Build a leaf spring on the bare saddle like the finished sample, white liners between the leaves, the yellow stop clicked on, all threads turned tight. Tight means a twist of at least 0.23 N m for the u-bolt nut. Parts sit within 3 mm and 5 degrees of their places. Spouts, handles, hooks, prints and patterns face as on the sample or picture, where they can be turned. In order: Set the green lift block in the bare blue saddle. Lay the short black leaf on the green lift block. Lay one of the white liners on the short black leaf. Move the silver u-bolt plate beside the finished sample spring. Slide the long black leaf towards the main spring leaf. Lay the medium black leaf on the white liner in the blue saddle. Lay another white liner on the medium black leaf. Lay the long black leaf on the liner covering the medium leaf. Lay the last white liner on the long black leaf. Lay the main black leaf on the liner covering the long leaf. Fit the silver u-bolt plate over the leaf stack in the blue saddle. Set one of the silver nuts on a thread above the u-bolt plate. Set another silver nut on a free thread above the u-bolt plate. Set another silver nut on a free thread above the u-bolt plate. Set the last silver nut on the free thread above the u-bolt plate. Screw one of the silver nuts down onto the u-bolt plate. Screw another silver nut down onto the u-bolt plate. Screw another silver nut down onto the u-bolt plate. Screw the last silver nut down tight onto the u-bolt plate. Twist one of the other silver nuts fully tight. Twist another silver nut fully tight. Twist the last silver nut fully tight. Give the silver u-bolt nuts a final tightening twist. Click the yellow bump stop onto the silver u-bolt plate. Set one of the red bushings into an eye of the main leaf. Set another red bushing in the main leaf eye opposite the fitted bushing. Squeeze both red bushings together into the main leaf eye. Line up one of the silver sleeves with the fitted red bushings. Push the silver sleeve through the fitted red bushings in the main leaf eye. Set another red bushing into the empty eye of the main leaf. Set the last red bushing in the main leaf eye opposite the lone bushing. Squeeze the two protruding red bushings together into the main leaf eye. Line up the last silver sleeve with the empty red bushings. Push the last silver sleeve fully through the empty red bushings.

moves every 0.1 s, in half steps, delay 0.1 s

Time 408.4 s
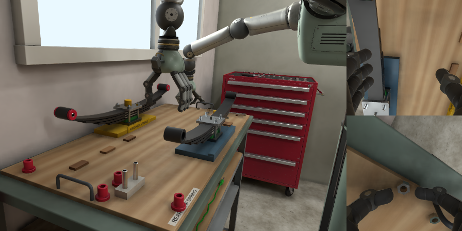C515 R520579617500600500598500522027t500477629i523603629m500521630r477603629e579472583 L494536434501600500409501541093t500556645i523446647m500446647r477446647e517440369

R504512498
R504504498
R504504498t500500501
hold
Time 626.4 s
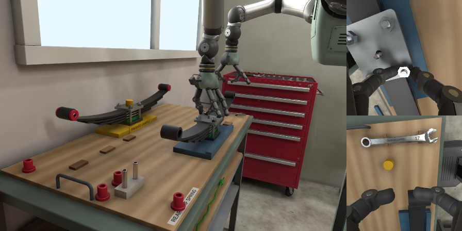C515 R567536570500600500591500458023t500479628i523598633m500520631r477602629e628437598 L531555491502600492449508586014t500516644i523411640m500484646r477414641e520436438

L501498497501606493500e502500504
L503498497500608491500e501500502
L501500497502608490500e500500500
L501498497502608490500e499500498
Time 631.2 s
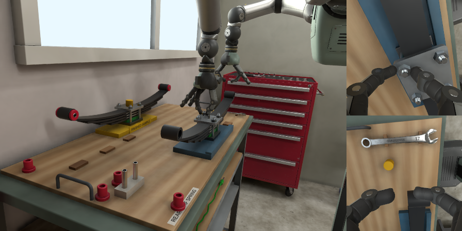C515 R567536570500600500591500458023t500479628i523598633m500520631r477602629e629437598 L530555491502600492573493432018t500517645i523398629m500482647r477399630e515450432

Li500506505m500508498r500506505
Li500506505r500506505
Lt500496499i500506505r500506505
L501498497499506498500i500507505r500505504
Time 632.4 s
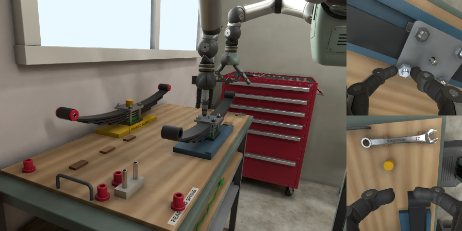C515 R567536570500600500591500458023t500479628i523598633m500520631r477602629e629437598 L531555491502600492471493404016t500518645i523410639m500484647r477407637e518442435

L499498498500606491500m500506498
L499498498503604492500e511476515
L502500495503604492500i500501500m500508497
L503500492500606491500e504494509
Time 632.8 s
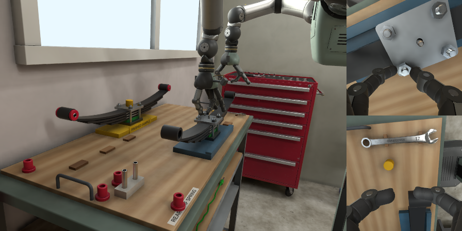C515 R567536571500600500591500458023t500479628i523598633m500520631r477602629e629437598 L530555491502600493411499454018t500517645i523413641m500481648r477407637e520436438

L501500488498606492500
L500500485499604494500e501502502
L498500477499604494500
L494500472497606495500e500500500
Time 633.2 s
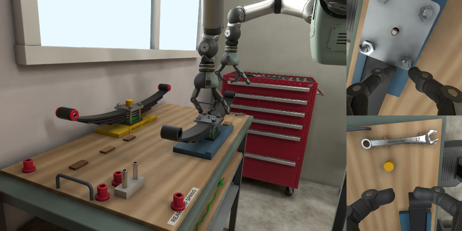C515 R567536571500600500591500458023t500479628i523598633m500520631r477602629e629437598 L532555494503600494405505532014t500514644i523414641m500482647r477407637e520435439

L488498468496606495500t500498499m500508497e501498502
L495498489501608493500e501504506
L495500494499606494500e502504508
L497500497499606494500e500506504
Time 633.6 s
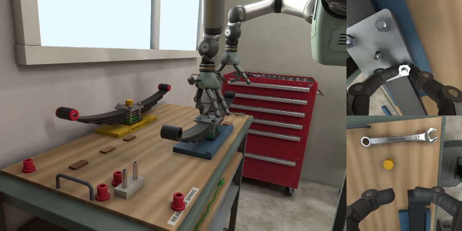C515 R566536569500600500591500458023t500479628i523598633m500520631r477602629e628437598 L531555490502600493448507585014t500516644i523413640m500485646r477407637e520435438

L501500497501604493500
L501500497503604492500e501502502
L501500497501604493500e498506501
L499500498501606493500e498508501
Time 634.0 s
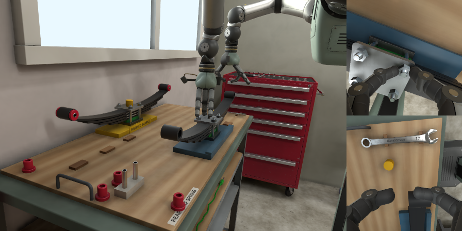C515 R567536570500600500591500458023t500479628i523598633m500520631r477602629e629437598 L531555490502600492524507597013t500516644i523413640m500485646r477407637e520435438

L499500498502606490500e501502502
L501498497502606490500t500497499m500504499e502500504
L501498497501604493500t500499500m500501500
L502500495501602493500t500499500m500499500
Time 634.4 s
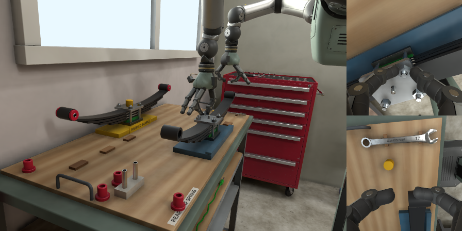C515 R567536570500600500591500458023t500479628i523598633m500520631r477602629e629437598 L530555491502600492591501540014t500517644i523413640m500485646r477407637e521434439

L503500497501594493500
L502500495501580493500t500501500m500499500
L500500496500548496500m500499500
L498500496500518500500t500503500m500498500
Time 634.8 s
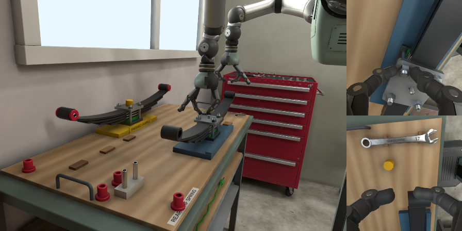C515 R567536570500600500591500458023t500479628i523598633m500520631r477602629e629437598 L531555491502600492597496477017t500518645i523413640m500483647r477407637e523430442

Lt500503499
hold
L501498497500494500500
L504498498501466502500
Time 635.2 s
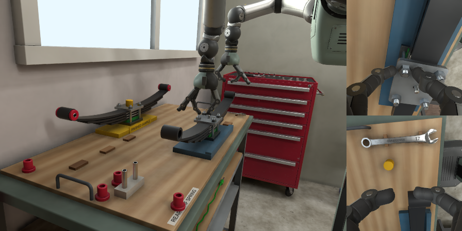C515 R567536570500600500591500458023t500479628i523598633m500520631r477602629e629437598 L530555490502600492597496474022t500520644i523413640m500481647r477407637e523430442

L504498498500434504500i500497498r500498499
L501500497499414507500t500500501i500491494m500499500r500495496
L501500497500402509500i500490493
L503500497499400507500t500500501i500491494
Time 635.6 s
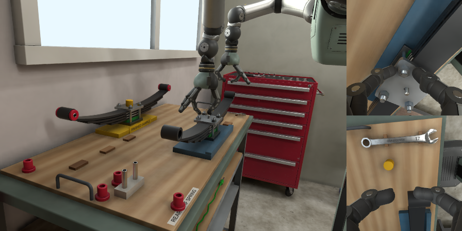C515 R567536570500600500591500458023t500479628i523598633m500520631r477602629e629437598 L530555491502600492597500526022t500521644i523408637m500481646r477405636e520435439

L501500497499398507500i500494496m500499500r500495496
L499500498500398509500t500501500
L501500497500400509500r500496497e492524493
L501498497497398508500
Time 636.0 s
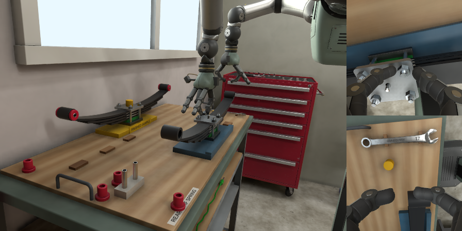C515 R567536570500600500591500458023t500479628i523598633m500520631r477602629e629437598 L530555491502600493550505586023t500521645i523400632m500481646r477401632e518441435

L503498497499398507500
L503500497500398509500i500499499r500498498
L500500496498398510500i500498498r500497497
L500498496497398508500e496520495
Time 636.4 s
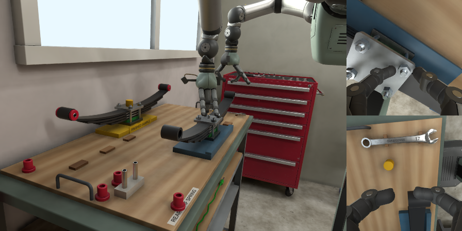C515 R567536570500600500591500458023t500479628i523598633m500520631r477602629e629437598 L530555491502600492475508596024t500522645i523400632m500480646r477401632e516447433

L501498497499400507500i500498498r500496496
L502500499500398509500e496516495
L501500497500396509500i500499499r500497498e501500502
L501498497499398507500
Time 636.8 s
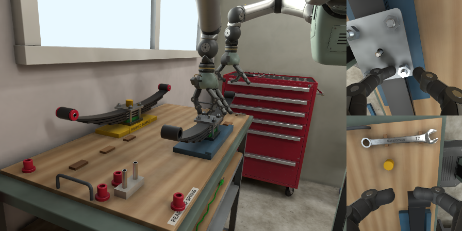C515 R567536570500600500591500458023t500479628i523598633m500520631r477602629e629437598 L530555491502600492414506551024t500522645i523398630m500480646r477401632e515449432

L502498499499398507500r500497497e501502502
L499500498498398510500e499498503
L501500497498398510500
L501500497499398507500e501500502
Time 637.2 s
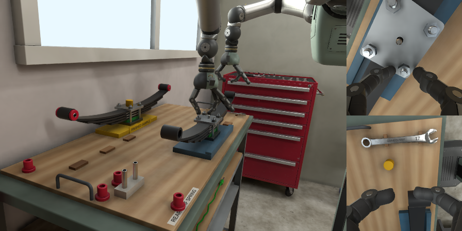C515 R567536570500600500591500458023t500479628i523598633m500520631r477602629e628436598 L530555491502600492403500476024t500522645i523398629m500480646r477398629e515450432

L500500496499398507500e500496500
L500500496500398509500m500499501e500496500
L501500497500398509500e500500500
L501500497500398509500e499510498
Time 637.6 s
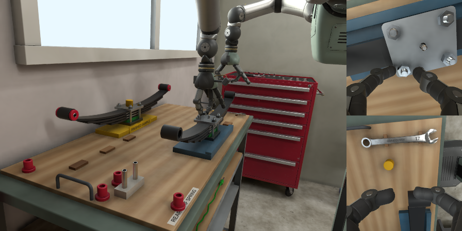C515 R567536570500600500591500458023t500479628i523598633m500520631r477602629e628437598 L530555490502600493448495415024t500522645i523398629m500480646r477397629e515449432

L501498497499400507500t500499500m500502500e501500502
L501498497499400507500t500496500m500505500e502496504
L501498497499400507500m500501500
L503500497499408507500t500496500m500499500e501502502
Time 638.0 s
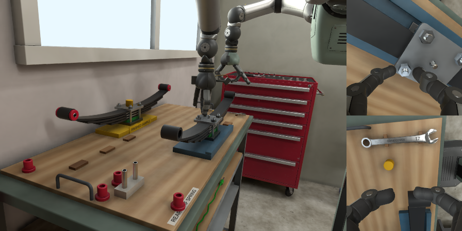C515 R567536570500600500591500458023t500479628i523598633m500520631r477602629e629437598 L530555491502600493523492403021t500520645i523398629m500482647r477397629e515450431

L500500496499422507500t500499500m500503499r500501501
L500500496500454504500t500498499i500504503m500507498r500505504e502498504
Lt500498499i500506505r500506505
Li500506505r500506505
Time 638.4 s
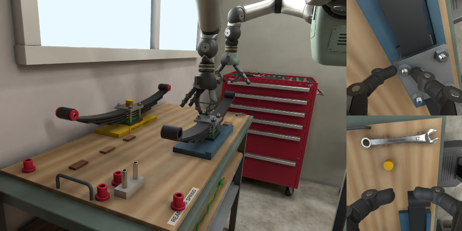C515 R567536570500600500591500458023t500479628i523598633m500520631r477602629e629437598 L530555490502600493565493424018t500518645i523400631m500483646r477400631e515449431

Li500505504r500506505
Li500506504r500506505
Li500506504r500507505
Li500505504r500504503
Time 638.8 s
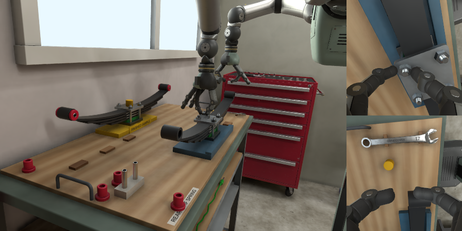C515 R567536570500600500591500458023t500479628i523598633m500520631r477602629e629437598 L530555490502600493565493424018t500518644i523407636m500483646r477407637e515449431

Li500504503r500502501
L503498497499520498500i500505503r500501501
L503498497500554496500
L502498499501580493500
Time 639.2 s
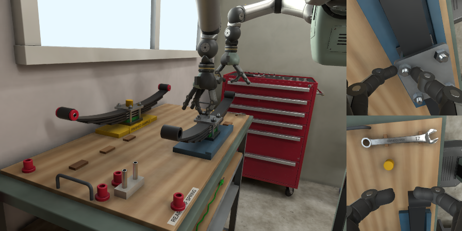C515 R567536570500600500591500458023t500479628i523598633m500520631r477602629e629437598 L530555490502600493555493417018t500518644i523412640m500482646r477410639e516448432

L501500497501594493500r500498498e506480513
L501500497501600493500r500497497
L500500496501602493500r500497498
L500500496500602491500t500497499m500507498r500502501e509478514
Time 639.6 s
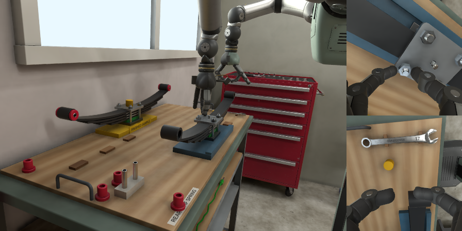C515 R567536570500600500591500458023t500479628i523598633m500520631r477602629e629437598 L530555491502600492487493401018t500519644i523414640m500483646r477409638e517443434

L501498497500602491500
L501498497501600493500r500502501e512474516
L500498496503602492500r500502501
L500498496500602491500r500503501
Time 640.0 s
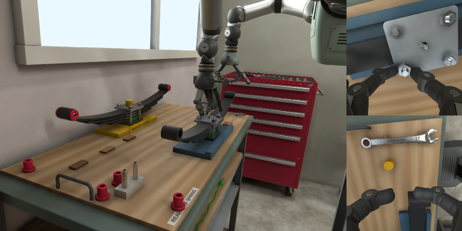C515 R567536570500600500591500458023t500479628i523598633m500520631r477602629e629437598 L530555491502600492427496432017t500518644i523414640m500483647r477411639e519439437

L501500493500602491500e505494511
L499500489501602493500
L501500493503602492500m500506498e501502502
L499500494501600493500t500498500
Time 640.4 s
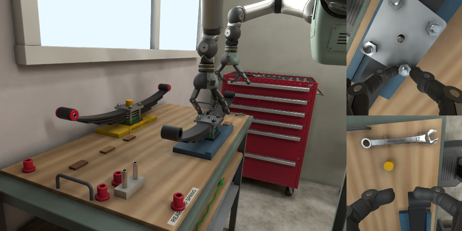C515 R567536570500600500591500458023t500479628i523598633m500520631r477602629e629437598 L530555491502600492401503512015t500517644i523414641m500484646r477414640e520436438

L499500498501602493500e503500505
L500500500501602493500e500504504
L500500500501602493500e498506501
L499498498501600493500e498506501
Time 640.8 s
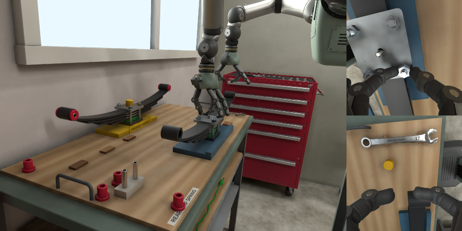C515 R567536570500600500591500458023t500479628i523598633m500520631r477602629e629437598 L530555490502600492438508578014t500516644i523414641m500485646r477414640e520436438

L499500498503602492500e498506501
L499500498503602492500e500500500
L499500498503602492500e501502502
L499500498501602493500t500498499e501502502
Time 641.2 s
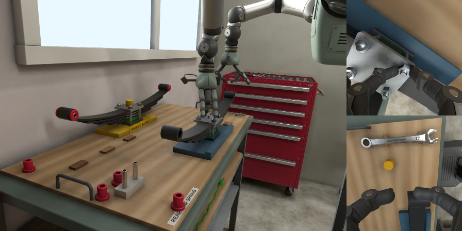C515 R567536570500600500591500458023t500479628i523598633m500520631r477602629e629437598 L530555490502600492511508599014t500516644i523413640m500485646r477413640e520436438

L502500499501602493500
L502500499501602493500e498504501
L501500497503602492500m500505499
L501500497502600490500t500499500m500503500e502498504
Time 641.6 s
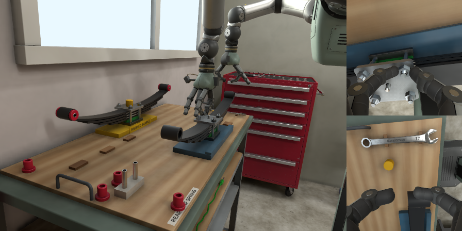C515 R567536570500600500591500458023t500479628i523598633m500520631r477602629e629437598 L530555490501600492578504563015t500517644i523413640m500485646r477413640e520435438

L503500497500602491500t500499500m500499500
L503500492499596494500t500498499
L502500486499588494500t500498499
L500500480497560495500t500499499m500498500
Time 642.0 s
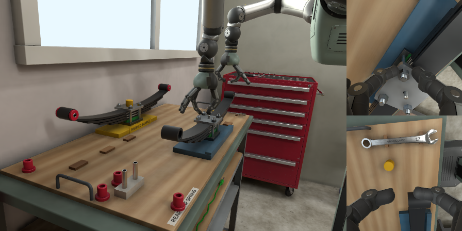C515 R567536571500600500591500458023t500479628i523598633m500520631r477602629e629437598 L531555493502600494600498493018t500520645i523413640m500485646r477413640e522432441

L497500475497526499500t500500499m500497500
hold
Lt500500499
Li500499499r500499499
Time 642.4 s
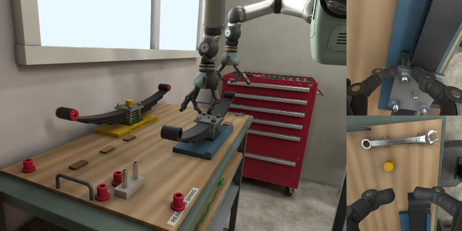C515 R567536570500600500591500458023t500479628i523598633m500520631r477602629e628437598 L530555491502600493597497475020t500519644i523413640m500482646r477413640e523430440

L501498502
L503496507
L503494507
L502492504
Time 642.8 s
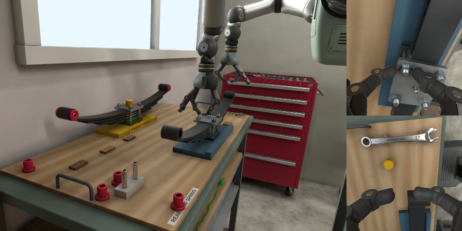C515 R567536570500600500591500458023t500479628i523598633m500520631r477602629e629437598 L530555491502600493597496475021t500520644i523413640m500482646r477413639e523430441

Lt500501500i500494497r500495497
Lt500501501i500492495m500499501r500493496
L501498497i500491494r500489493
Lt500501501i500491493r500491494
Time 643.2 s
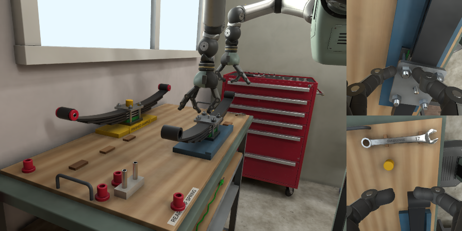C515 R567536570500600500591500458023t500479628i523598633m500520631r477602629e629437598 L530554492502600493597497475022t500521644i523407636m500481646r477407636e523430442

Lr500492494
Li500495496
L502500495
L501500488499500498500
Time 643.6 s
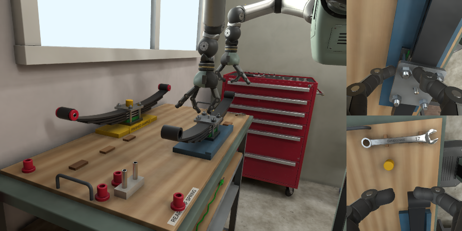C515 R567536570500600500591500458023t500479628i523598633m500520631r477602629e629437598 L530554492502600493597497475024t500521645i523399630m500480647r477398630e523430442

L501500484499492498500
L501500488499462503500
L502500495499432507500
L502500499499412507500
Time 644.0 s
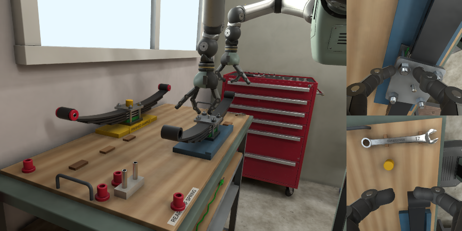C515 R567536570500600500591500458023t500479628i523598633m500520631r477602629e629437598 L530554490502600492600497494024t500521645i523398629m500480647r477398630e522432439

L499500498499402507500
L501500497500396509500e488526488
L501498497500396509500
L503498497499396507500
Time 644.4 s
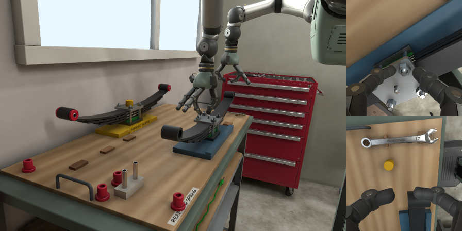C515 R567536570500600500591500458023t500479628i523598633m500520631r477602629e629437598 L530554490502600493577503564024t500521645i523398629m500480647r477398630e519438436

L503500497499396507500
L501500497498398510500
L501500497497398508500e496520495
L501498497499396507500
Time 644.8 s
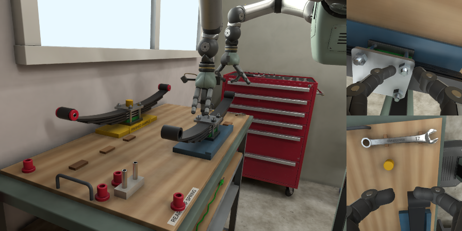C515 R567536570500600500591500458023t500479628i523598633m500520631r477602629e629437598 L530554490502600493509507599024t500521645i523398629m500480647r477398630e517443434

L501498497500396509500
L501498497498396510500
L501500497497396508500
L501500497500396509500e497514497
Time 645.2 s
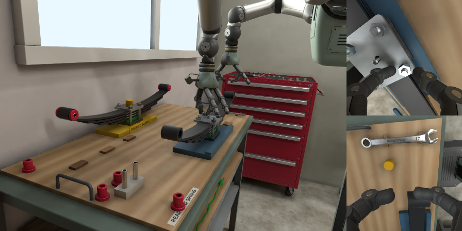C515 R567536570500600500591500458023t500479628i523598633m500520631r477602629e629437598 L530554490502600492435507575024t500521645i523398629m500480647r477398630e515449431

L501500497500398509500e502496504
L501500497499398507500
L504498498499396507500e503496505
L501498497500396509500m500499500
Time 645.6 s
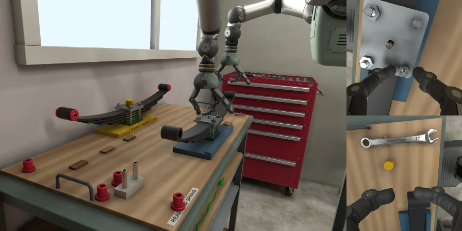C515 R567536570500600500591500458023t500479628i523598633m500520631r477602629e629437598 L530555490502600493400503506023t500521645i523398629m500481647r477398630e515449431

L501500497498396510500e500504504
L503500497499398507500e503496505
L502500499499396507500
L501500497499396507500e502498504
